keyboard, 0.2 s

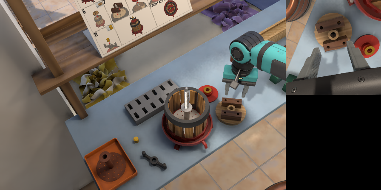R 239 840 598, -3 100 -5, -96 -2 27, 50. Camera 989, -11 80 59, 99 13 0

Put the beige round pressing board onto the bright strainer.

> f23 w1 i1 q1 l1
